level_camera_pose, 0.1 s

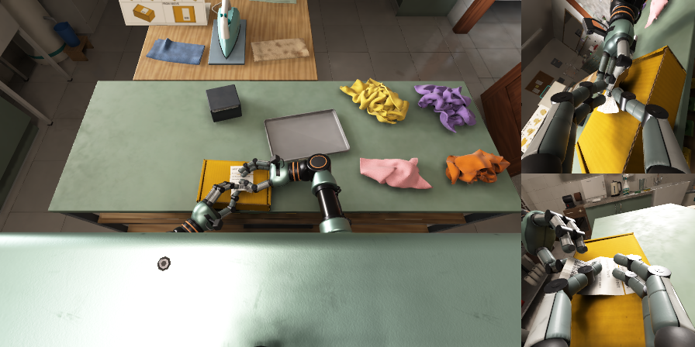R -53 680 293, -96 27 1, 5 12 99, 15, tips 0 -17 145, 12 16 146, -12 13 146. L -81 661 241, 65 14 75, 38 80 -47, 7, tips 0 14 146, 12 -11 146, -12 -10 146. Base. Head 0 66. Camera 1627, 0 91 41, 100 0 0
R487670323404527501505512599015t500500500i500500500m500500500 L480665310565514575538580453007t500500500i500500500m500500500 B500500500 E500500

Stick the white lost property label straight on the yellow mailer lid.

R487672323404528501505514599020t500499500m500509503 L480665310565514575538580453022t500509499i500494500m500494500 E501500
